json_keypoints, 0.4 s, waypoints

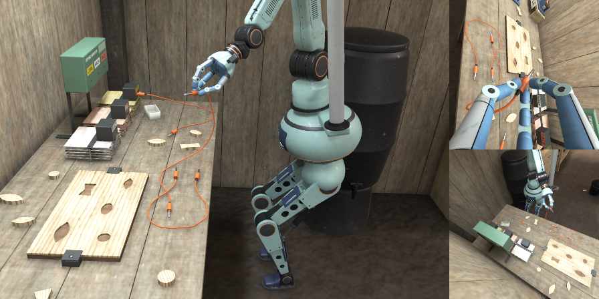R 383 349 1087, 63 58 -52, 77 -50 39, 14, tips 0 -14 149, 15 9 147, -11 8 150. Base. Camera 347 1582 1529, -4 -88 -47, -100 2 3
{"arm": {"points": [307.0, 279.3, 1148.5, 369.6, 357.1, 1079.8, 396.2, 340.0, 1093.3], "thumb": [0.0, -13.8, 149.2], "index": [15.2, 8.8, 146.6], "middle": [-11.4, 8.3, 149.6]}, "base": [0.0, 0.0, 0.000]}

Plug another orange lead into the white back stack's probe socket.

{"arm": {"points": [401.6, 267.7, 1069.6, 490.8, 304.5, 997.6, 501.1, 289.0, 1005.2], "thumb": [0.0, -9.1, 147.4], "index": [15.4, 9.0, 146.7], "middle": [-5.2, 0.3, 145.7]}, "base": [0.1, 0.0, 0.000]}
